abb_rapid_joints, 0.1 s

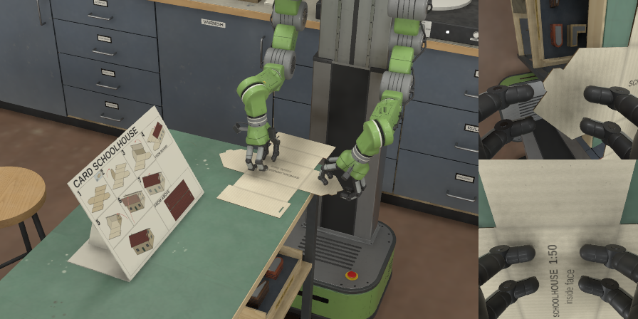R joints -6 -30 62 74 142 131 -35, 420 -118 849, 1 17 -99, -100 7 0, 41, tips 19 -29 131, 18 28 130, -18 28 131, -18 -28 131. L joints 5 -25 61 63 161 128 -139, 435 116 841, -3 -45 -89, -6 -89 45, 46, tips 18 31 131, 18 -31 130, -18 -31 130, -18 31 130. Torso joints 732. Base. Camera 2222 607 2148, -76 -34 -55, -41 91 0
T_ROB_R: MoveAbsJ [-6.1,-30.0,61.7,74.1,142.4,131.1,-35.1], vmax, fine, tool0;
T_ROB_R: g_MoveTo 40.9;
T_ROB_R: Set_thumb [18.8,-28.8,130.9];
T_ROB_R: Set_index [18.4,28.2,130.5];
T_ROB_R: Set_middle [-18.4,28.2,130.5];
T_ROB_R: Set_ring [-18.4,-28.3,130.9];
T_ROB_L: MoveAbsJ [4.9,-25.3,61.4,63.3,161.2,128.3,-139.4], vmax, fine, tool0;
T_ROB_L: g_MoveTo 46.0;
T_ROB_L: Set_thumb [18.4,31.2,131.1];
T_ROB_L: Set_index [18.4,-30.8,130.1];
T_ROB_L: Set_middle [-18.4,-30.8,130.1];
T_ROB_L: Set_ring [-18.4,30.8,130.1];
Set_torso [731.9];
Set_base [0.0,0.0,0.0];

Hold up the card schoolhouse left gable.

T_ROB_R: MoveAbsJ [-6.3,-29.3,59.6,74.1,143.8,128.6,-33.6], vmax, fine, tool0;
T_ROB_R: g_MoveTo 41.5;
T_ROB_R: Set_thumb [18.8,-28.7,131.0];
T_ROB_R: Set_index [18.4,27.8,130.8];
T_ROB_R: Set_middle [-18.4,27.9,130.9];
T_ROB_R: Set_ring [-18.4,-28.4,131.1];
T_ROB_L: MoveAbsJ [4.1,-24.9,59.9,63.5,162.5,126.1,-137.8], vmax, fine, tool0;
T_ROB_L: g_MoveTo 46.6;
T_ROB_L: Set_thumb [18.4,30.9,131.2];
T_ROB_L: Set_index [18.4,-30.7,130.0];
T_ROB_L: Set_middle [-18.4,-30.7,130.0];
T_ROB_L: Set_ring [-18.4,30.7,130.0];
